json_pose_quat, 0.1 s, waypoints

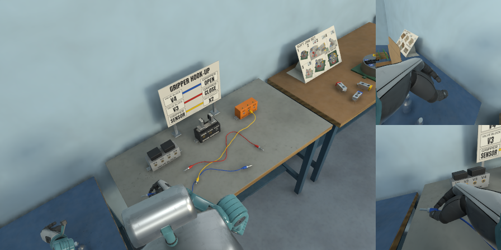R 475 -45 100, 33 75 -57, 92 -39 3, 2, tips 18 36 124, 16 59 126, 7 45 64. L 522 373 229, 74 -35 -57, -43 -90 0, 15, tips 15 -26 124, 15 -68 125, 6 -43 74. Base. Camera -296 31 1301, 63 -29 -72, -54 -83 -14
{"right": {"position": [0.475, -0.045, 0.100], "rotation": [0.246, -0.734, -0.496, -0.393], "gripper": 0.002, "thumb": [0.018, 0.036, 0.124], "index": [0.016, 0.059, 0.126], "middle": [0.007, 0.045, 0.064]}, "left": {"position": [0.522, 0.373, 0.229], "rotation": [0.100, 0.865, -0.194, 0.451], "gripper": 0.015, "thumb": [0.015, -0.026, 0.124], "index": [0.015, -0.068, 0.125], "middle": [0.006, -0.043, 0.074]}, "base": [0.000, 0.000, 0.000]}

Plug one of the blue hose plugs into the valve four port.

{"right": {"position": [0.515, -0.106, 0.110], "rotation": [0.190, -0.802, -0.379, -0.420], "gripper": 0.000, "thumb": [0.019, 0.049, 0.121], "index": [0.018, 0.046, 0.121], "middle": [0.007, 0.045, 0.063]}, "left": {"position": [0.522, 0.372, 0.229], "rotation": [0.097, 0.866, -0.192, 0.451], "thumb": [0.016, -0.026, 0.124], "middle": [0.007, -0.043, 0.074]}}
